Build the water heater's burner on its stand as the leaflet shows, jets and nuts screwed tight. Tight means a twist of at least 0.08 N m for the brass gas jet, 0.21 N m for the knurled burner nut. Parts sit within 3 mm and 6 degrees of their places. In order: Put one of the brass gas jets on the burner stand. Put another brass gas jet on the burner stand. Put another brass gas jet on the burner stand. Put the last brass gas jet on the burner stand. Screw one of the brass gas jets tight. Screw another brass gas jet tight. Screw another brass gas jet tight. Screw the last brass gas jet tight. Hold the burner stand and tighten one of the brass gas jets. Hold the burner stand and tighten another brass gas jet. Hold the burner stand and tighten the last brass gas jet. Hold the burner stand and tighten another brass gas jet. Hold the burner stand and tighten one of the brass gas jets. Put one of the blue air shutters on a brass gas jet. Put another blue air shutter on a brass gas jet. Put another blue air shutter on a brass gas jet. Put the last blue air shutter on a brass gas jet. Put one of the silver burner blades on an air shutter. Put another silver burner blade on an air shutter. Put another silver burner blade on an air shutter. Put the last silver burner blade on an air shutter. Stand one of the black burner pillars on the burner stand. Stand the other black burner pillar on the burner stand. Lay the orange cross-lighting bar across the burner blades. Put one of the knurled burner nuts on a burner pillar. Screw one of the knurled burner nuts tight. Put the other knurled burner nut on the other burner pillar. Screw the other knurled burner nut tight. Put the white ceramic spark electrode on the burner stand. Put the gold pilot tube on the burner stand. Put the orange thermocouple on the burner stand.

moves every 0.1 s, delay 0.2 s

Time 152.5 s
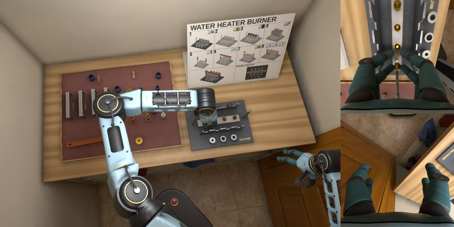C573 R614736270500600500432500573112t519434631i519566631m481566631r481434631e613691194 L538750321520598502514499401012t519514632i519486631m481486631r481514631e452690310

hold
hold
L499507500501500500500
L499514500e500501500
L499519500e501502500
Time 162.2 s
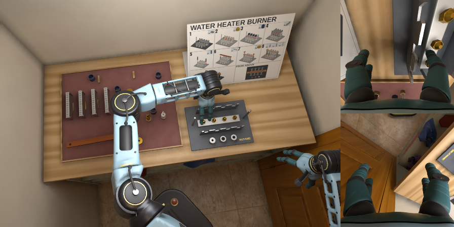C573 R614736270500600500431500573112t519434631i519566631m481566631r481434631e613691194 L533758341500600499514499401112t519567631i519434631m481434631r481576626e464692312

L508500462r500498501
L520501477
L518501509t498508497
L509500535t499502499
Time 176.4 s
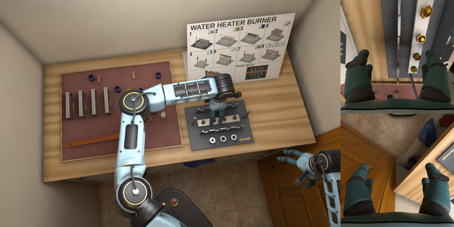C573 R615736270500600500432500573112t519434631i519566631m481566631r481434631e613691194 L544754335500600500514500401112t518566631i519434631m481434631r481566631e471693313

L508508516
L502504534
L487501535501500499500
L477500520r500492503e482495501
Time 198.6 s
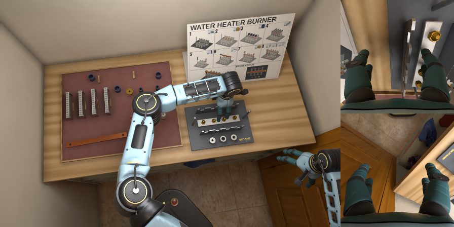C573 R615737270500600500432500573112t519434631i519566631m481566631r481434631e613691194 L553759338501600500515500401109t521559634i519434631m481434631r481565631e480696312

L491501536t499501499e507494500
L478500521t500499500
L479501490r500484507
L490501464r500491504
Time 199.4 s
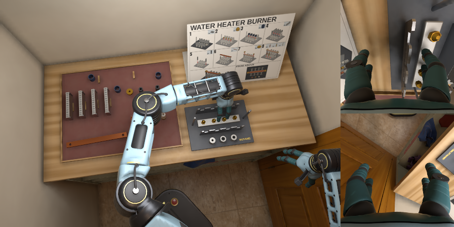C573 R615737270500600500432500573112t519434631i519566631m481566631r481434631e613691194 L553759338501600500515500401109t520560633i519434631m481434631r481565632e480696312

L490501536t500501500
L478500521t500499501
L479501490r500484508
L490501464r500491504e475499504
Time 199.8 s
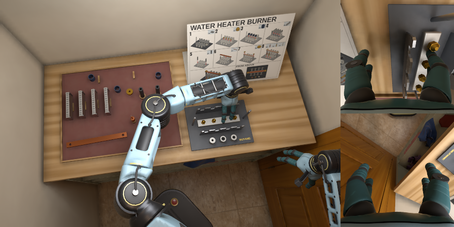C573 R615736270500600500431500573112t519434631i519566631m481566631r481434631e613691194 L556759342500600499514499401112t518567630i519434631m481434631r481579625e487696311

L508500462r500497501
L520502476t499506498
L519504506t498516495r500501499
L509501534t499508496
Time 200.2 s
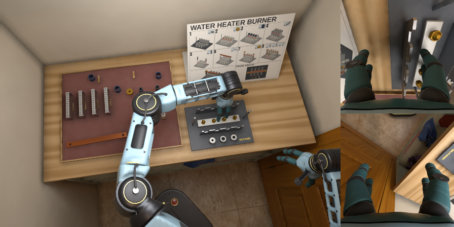C573 R614737271500600500431500573112t519434631i519566631m481566631r481434631e613691194 L553759337501600500515500401108t520558634i519434631m481434631r481565632e482696312

L490501536t500502499
L478500521t500499500
L480500490t500498501r500484508
L489501465t500498501r500492504
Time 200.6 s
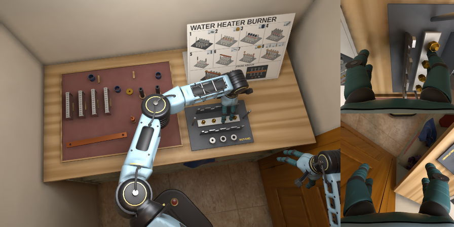C573 R615736270500600500431500573112t519434631i519566631m481566631r481434631e613691194 L556759342500600499514499401112t518569630i519434631m481434631r481579624e487696311

L502499465r500498501
L509501478
L509503489t498515495
Lt498517494
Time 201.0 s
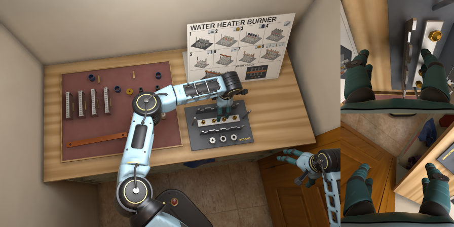C573 R615737271500600500432500573112t519434631i519566631m481566631r481434631e613691194 L552759339501600501515501401103t520553635i519434631m481434631r481565632e480696312

L503501499
Lt500501500
Lt501497501
hold
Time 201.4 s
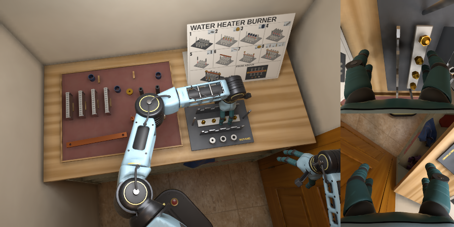C573 R615736270500600500432500573112t519434631i519566631m481566631r481434631e613691194 L555759336500600500514500401112t518570629i519434631m481434631r481566631e482696311

L501490497t500498501
L503473494e501488503
L510462482e504485503
L520462465e512487501
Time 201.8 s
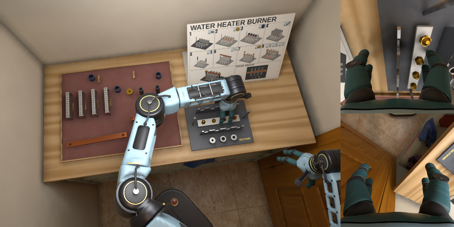C573 R615736270500600500431500573112t519434631i519566631m481566631r481434631e613691194 L555758336500600500514500401112t519567631i519434631m481434631r481566631e483695312

L529475451e522492498
L533492444e528501494
L532507446e528507492
L526520453t502526493e523513491
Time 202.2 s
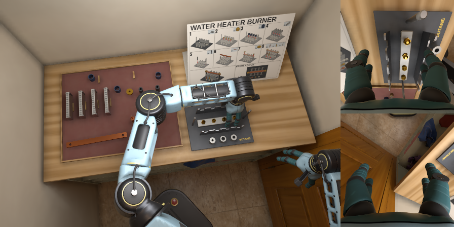C573 R614737271500600500431500573112t519434631i519566631m481566631r481434631e613691195 L561747327500600501515501401100t517550636i519434631m481434631r481563632e487692312

L515521473t501507497e515509494
L505517489t501501500e507508496
L501508496t500498501e503502499
Le501500500
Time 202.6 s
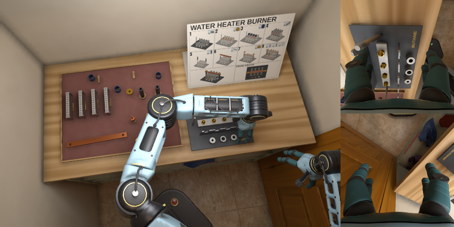C573 R615736270500600500432500573112t519434631i519566631m481566631r481434631e613691194 L569752313500600500514501401112t518568630i519434631m481434631r481566631e493695310

hold
hold
L499509500
L498516501500501500500
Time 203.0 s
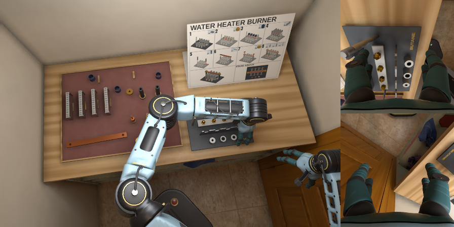C573 R615736270500600500432500573112t519434631i519566631m481566631r481434631e613691194 L570753313500600500514500401112t518566631i519434631m481434631r481566631e493695310

L493518503
L489514501
L490508483500500500500
L497503464
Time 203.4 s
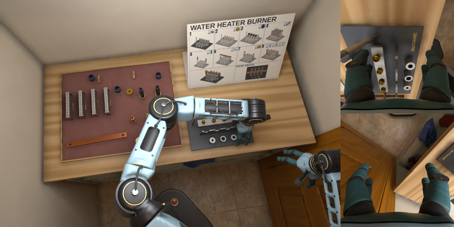C573 R615736270500600500432500573112t519434631i519566631m481566631r481434631e613691194 L569757313500600500513500401112t518566631i519434631m481434631r481566631e492697309

L511501463
L522501478
L519501508i500516507
L509500534i500509504
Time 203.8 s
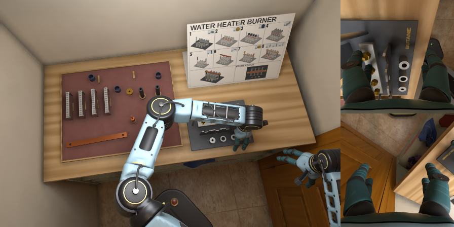C573 R615737270500600500431500573112t519434631i519566631m481566631r481434631e613691194 L568758307500600500513500401112t518566631i519421625m481434631r481566631e492698309

L490501536i500503501
L479502522m500492498
L481503492i500499500m500481495
L490502465
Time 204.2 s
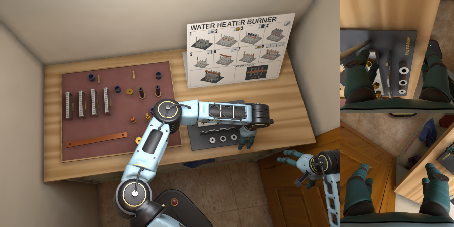C573 R614736269500600500431500573112t519434631i519566631m481566631r481434631e613691194 L571758311499600500514500401112t518566631i519435631m481450635r481566631e496698308

L507499462i500499500m500497499e510500497
L520500477
L518500508i500515507
L509500535i500508503m500501500
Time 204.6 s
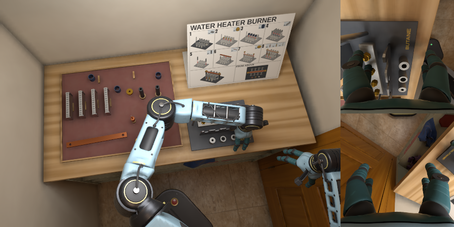C573 R615737270500600500432500573112t519434631i519566631m481566631r481434631e613691194 L569758305500600500513500401112t518566631i519423626m481433631r481566631e494698309

L491501537i500502501
L479502523
L482503492m500482495
L490502464m500491497
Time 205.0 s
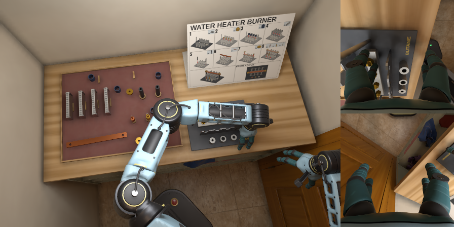C573 R614736269500600500431500573112t519434631i519566631m481566631r481434631e613691194 L570758312500600500515500401112t518566631i519434631m481446635r481566631e494698309

L507499461m500498499
L520500477
L518501509i500514506
L509501535
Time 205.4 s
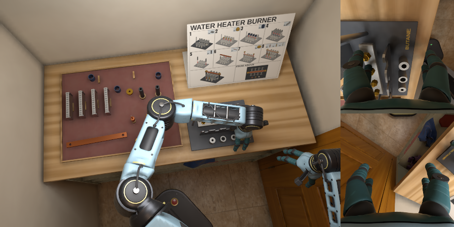C573 R615737270500600500432500573112t519434631i519566631m481566631r481434631e613691194 L568758307501600500513500401112t518566631i519422625m481433631r481566631e492699309

L491501537i500502501
L479502522e479494509
L481503492i500499500m500481495e480499507
L490501464m500490497e491500503
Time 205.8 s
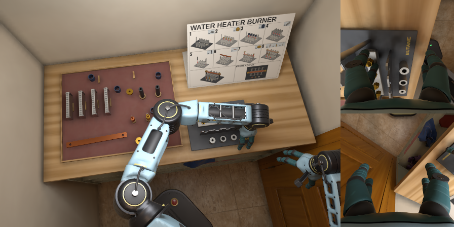C573 R614736269500600500431500573112t519434631i519566631m481566631r481434631e613691194 L570758312499600500515500401112t518566631i519434631m481447635r481566631e494698308

L507499461m500497499
L520500477m500501500
L518501509i500514506
L509501535
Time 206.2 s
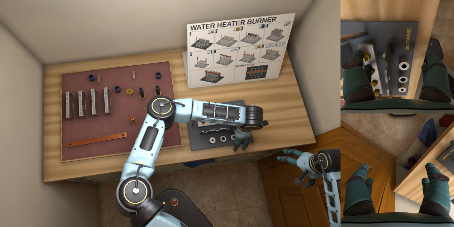C573 R615736270500600500432500573112t519434631i519566631m481566631r481434631e613691194 L569758305500600500513500401112t518566631i519424627m481433631r481566631e494698309

L491501537i500502501
L479501522m500492497
L481503492i500499500m500481495
L490502465
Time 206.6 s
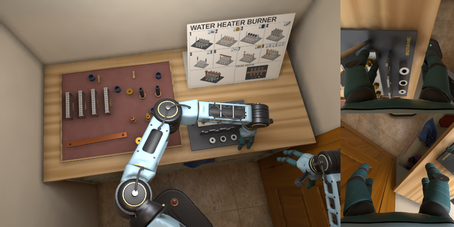C573 R614736269500600500431500573112t519434631i519566631m481566631r481434631e613691194 L570758312500600500515500401112t518566631i519434631m481448635r481566631e494698308

L507500461m500497499
L520499477m500501500
L518501508i500514507
L509500535i500508503
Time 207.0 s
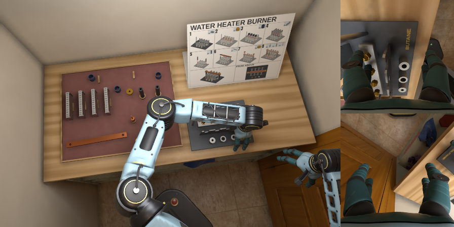C573 R615737270500600500432500573112t519434631i519566631m481566631r481434631e613691194 L568759307500600500513500401112t518566631i519422625m481432631r481566631e492699309

L491501537i500503501e493493505
L479502522
L482503492i500499500m500482495
L490502465m500490497
